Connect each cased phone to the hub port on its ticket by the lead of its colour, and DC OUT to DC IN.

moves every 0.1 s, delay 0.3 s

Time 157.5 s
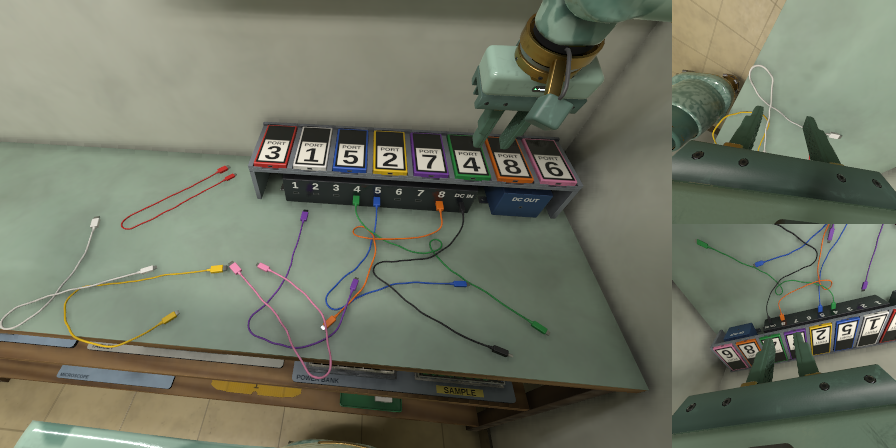C552 R555569341501597526400500507026e613516283 L346619320512599504469500595055e367542254 E506552

L547471513501482498500
L548472513501480497500
L548474513501479497500
L549475514501479497500
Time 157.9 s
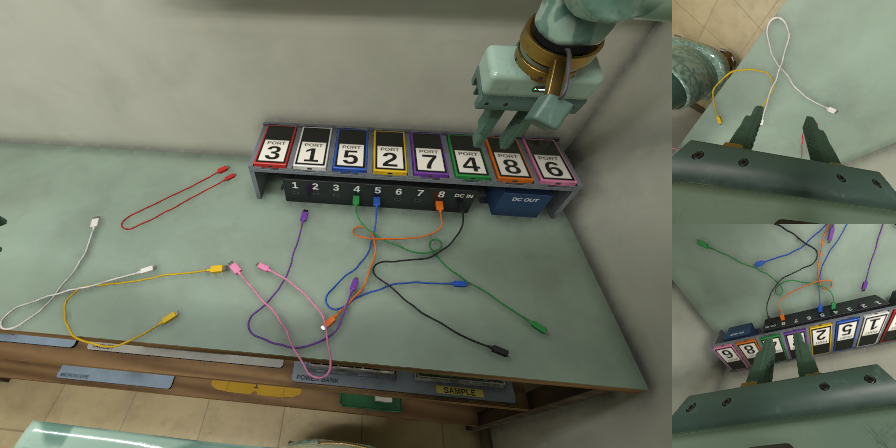C552 R555569341501597526400500507026e612516283 L365605326512599509447499585055e366539250 E506552

L549476514501479497500
L549477514502479497500
L549477514502479498500
L549477515502479498500
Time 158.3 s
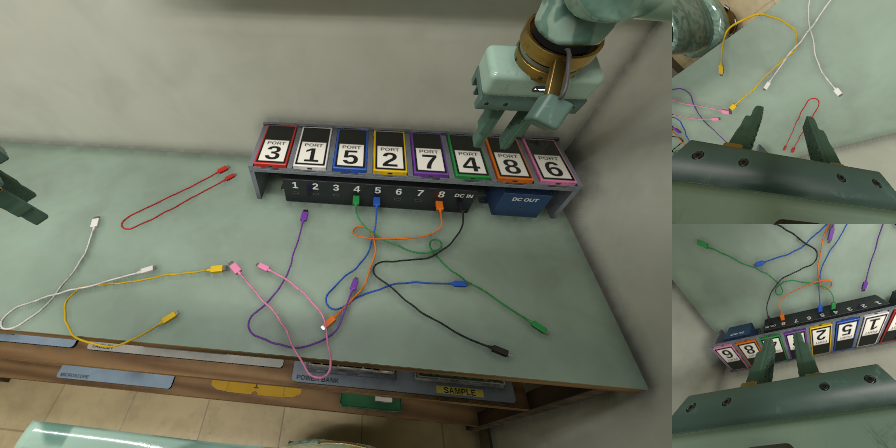C552 R555569341501597526400500507026e612516283 L386594333512598515423499564055e367538253 E506552

L549478515502479498500e510492530
L549479514502480499500
L549478514502482499500
L549479513501485499500
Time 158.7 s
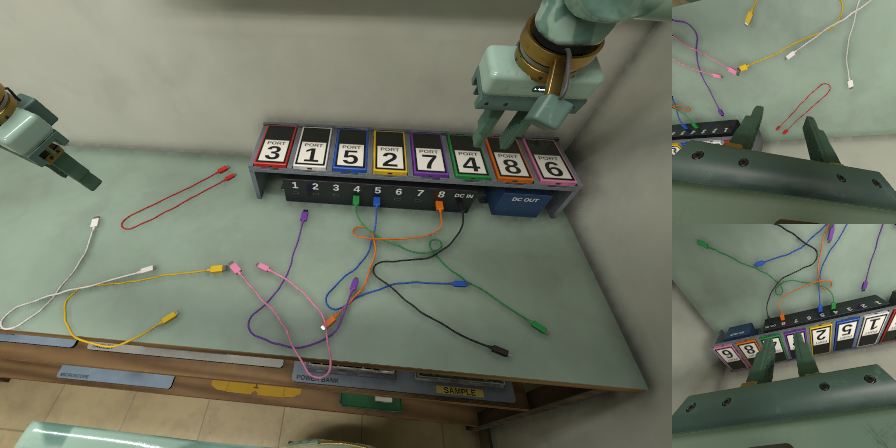C552 R555569341501597526400500507026e613516283 L411582340507597522405499532055e370536263 E506552

L548480513501487499500
L545482513501491499500
L539485511501495499500
L527489507
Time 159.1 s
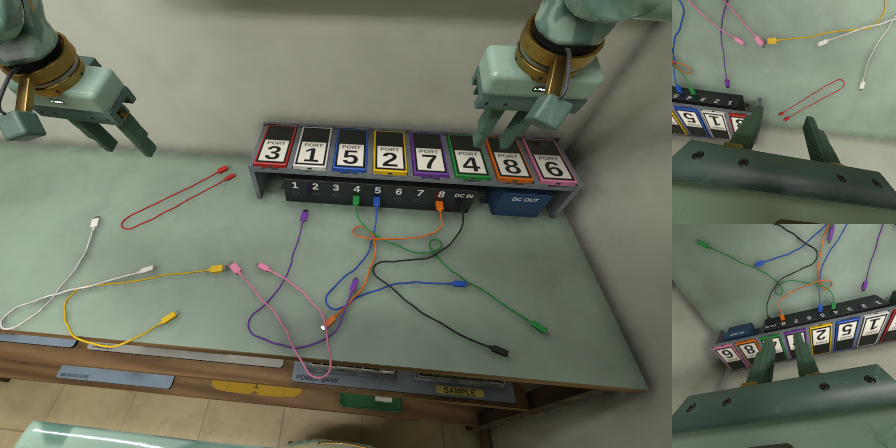C552 R555569341501597526400500507026e612516283 L430574346503597525401500513055e379531279 E506552

L515493503
L507497501500500500500
hold
hold
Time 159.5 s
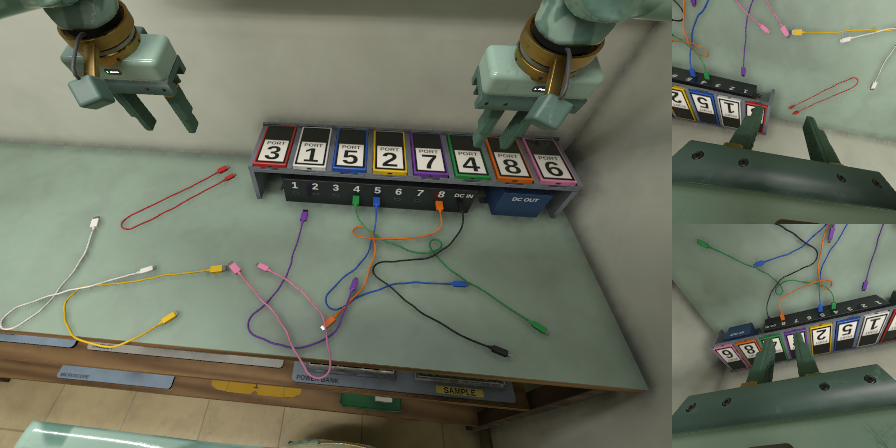C552 R555569341501597526400500507026e612516283 L443569350502597526400500508055e386527288 E506552

hold
B500503500
B501513501
B501527501
B501537502
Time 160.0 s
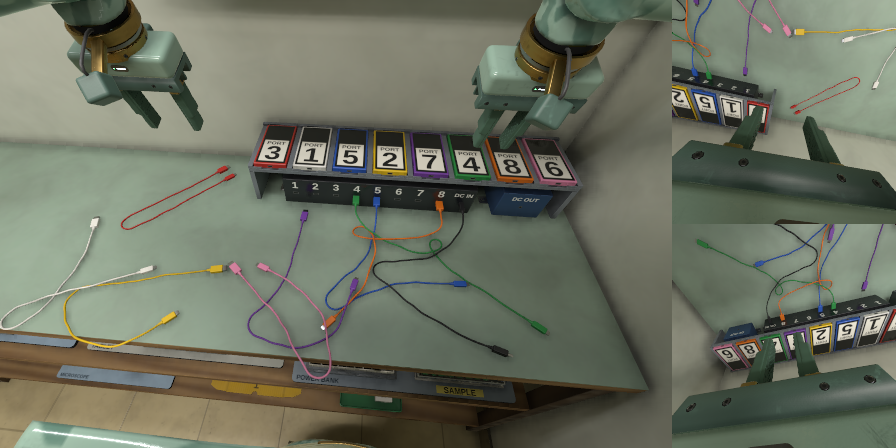C552 R555569341501597526400500507026e612516283 L443569350502597526400500508055e386527289 E506552

B501542502
B502541502
B502534501
R503500500 B501523501
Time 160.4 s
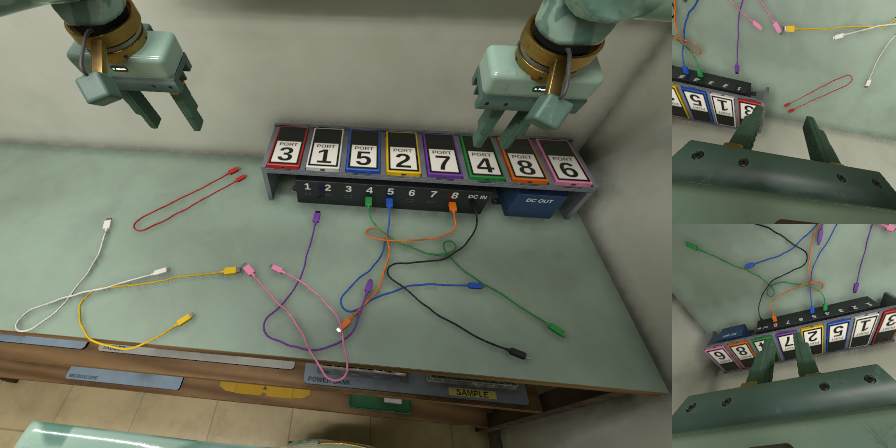C552 R555569341501597526400500506026e610516283 L443569350502597526400500508055e384527289 E506552

hold
hold
hold
hold
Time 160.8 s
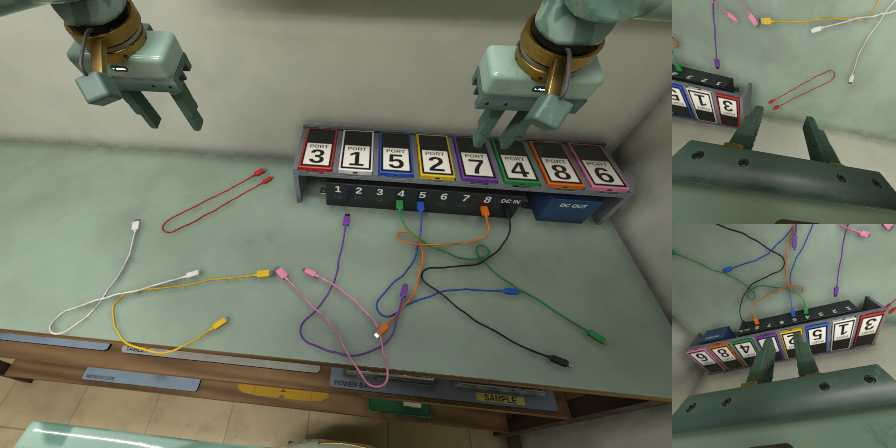C552 R555569341502597526400500507026e613516282 L443570350503597526400500508055e388527289 E506552

hold
hold
hold
hold
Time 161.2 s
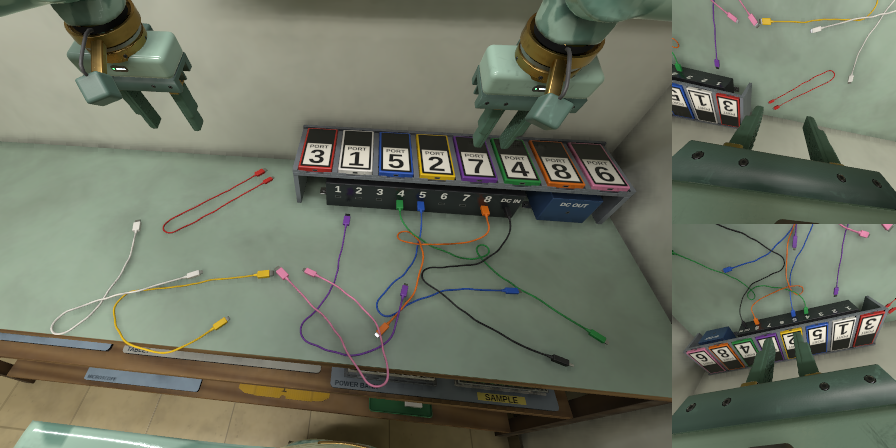C552 R555569341501597526400500507026e612516283 L443569350502597526400500508055e387527289 E506552

hold
hold
hold
R500503500e500503501 L500503500e500504501
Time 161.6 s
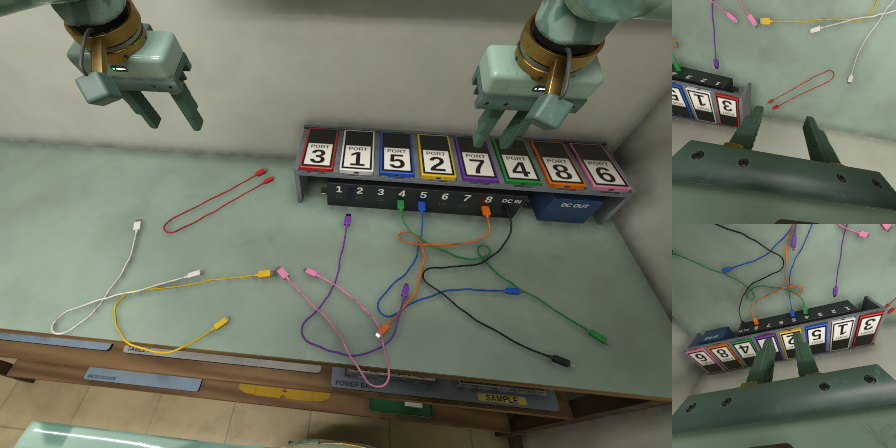C552 R555569341501597526400500507026e612516283 L443569350502597526400500508055e387527289 E506552

R500509500e500508502 L500509500e499509502
R500515500e501514502 L500515500e499516502
R500519500e502519503 L500519500e499521503
R500523500e503522504 L500523500e498523503
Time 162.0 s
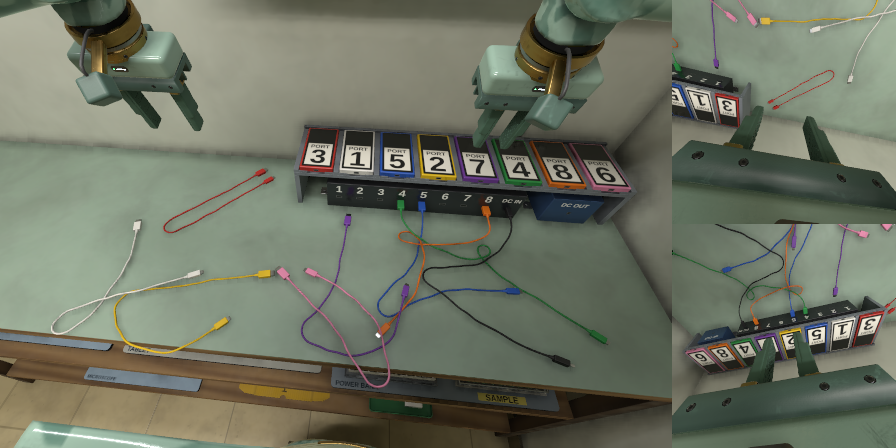C552 R555570341501597526400500507026e612517283 L443570350502597526400500508055e387528289 E506552

R501525500e502521504 L500524500e498523503
R500524500e502521504 L500524500499500500500e498523504
R500522500499500500500e502522505 L500523500e498523504
R500521500e503522505 L500522500e498523504
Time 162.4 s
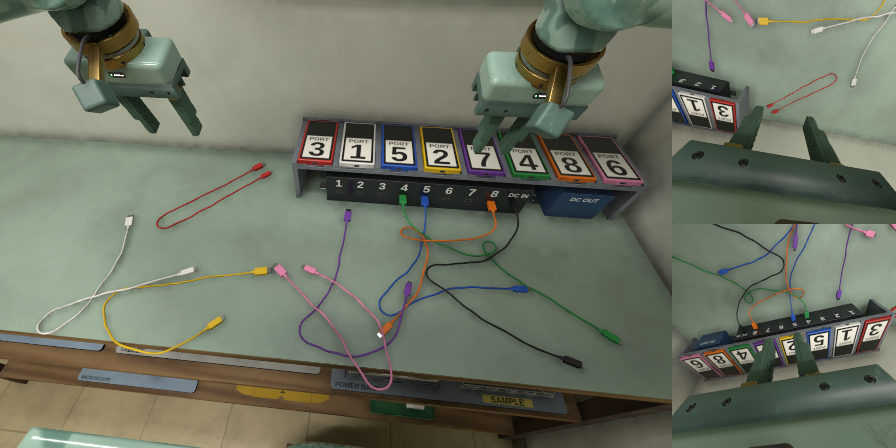C552 R555571338501597526400500506026e613518282 L443571347502597526400500508055e385530288 E506552

R500520499e503521504 L500520499e497522503
R500520499e503520504 L500520499e498522504
R500521500e503521504 L500520499e498523504
R500521500e503521504 L500520500e498522504
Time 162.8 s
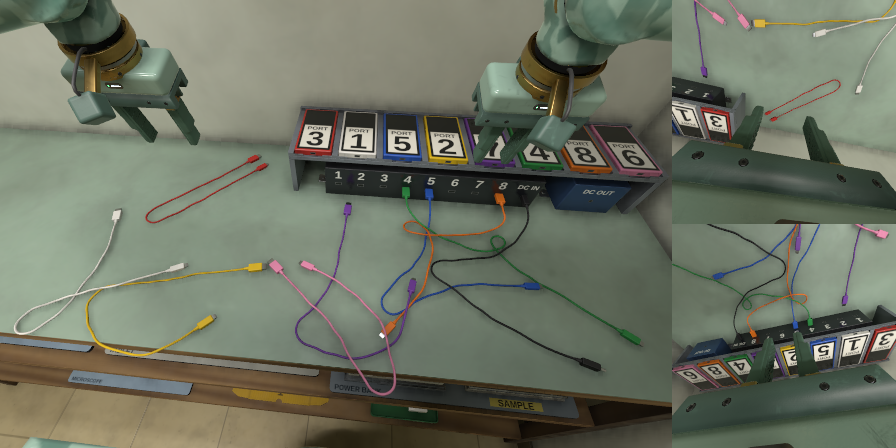C552 R555572335501597525400500507026e614518280 L442572344502597525400500508055e384530285 E506552

R500521499e503521504 L500521500e498523504
R500518499e503518504 L500519499e498521504
R500518499e503518504 L500518499e498520504
R500520499e503520505 L500520499e498522504
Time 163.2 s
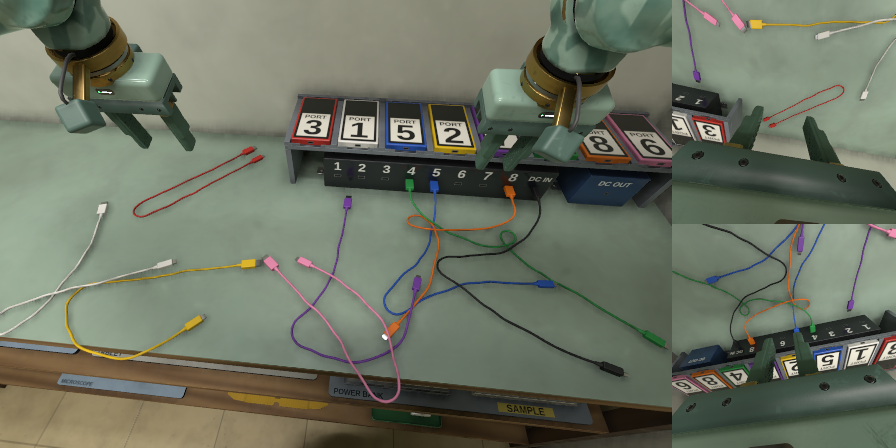C552 R554571330501597525400500506026e615518278 L442571340502597525400500508055e383531283 E506552

R500517500e503517504 L500517500e497518503
R500516499e503516504 L500516499e498519504
R500516498e503517504 L500516499501500500500e498521504
R500512499501500500500e503514503 L500513499e498517503
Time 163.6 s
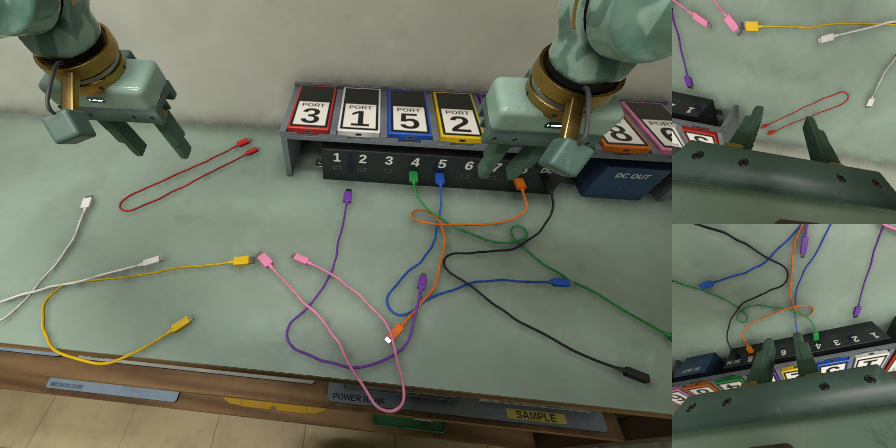C552 R554571326501597525400500506026e616517276 L442572335502597525400500508055e381531280 E506552

R500507499e502509502 L500506498e499511503
R500501499
R500499499
hold
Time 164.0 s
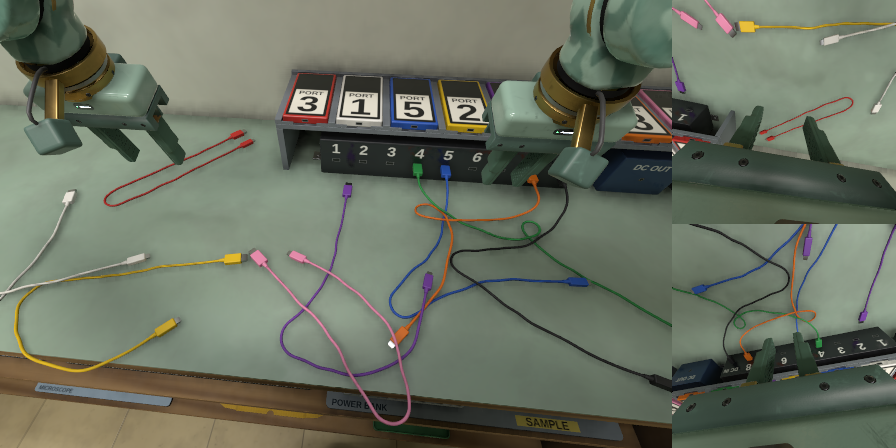C552 R554569322501597526400500507026e617514273 L441569331502597526400500508055e380530278 E506552

hold
hold
R493501499
R484502497
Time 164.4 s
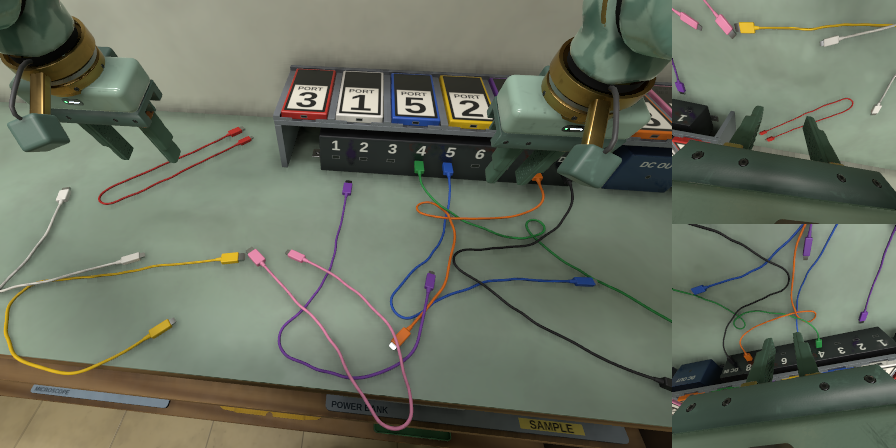C552 R554568321501597526400500507026e617513273 L441568330502597526400500508055e380529277 E506552

R471503494500498500500
R458505492500496500500
R449506492500492500500
R445506491500488500500
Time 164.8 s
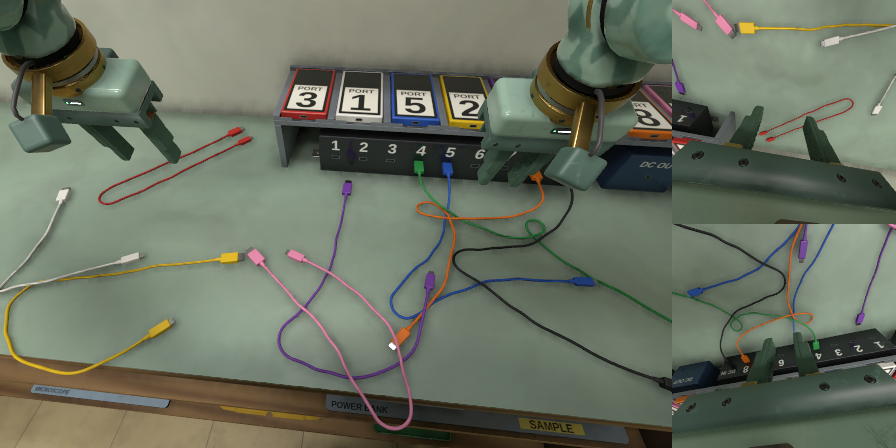C552 R549569320501597526400500506026e612512276 L441568330502597526400500508055e380529277 E506552

R444507491500483500500
R443509491500478501500
R443510491500476501500
R444511491501474501500
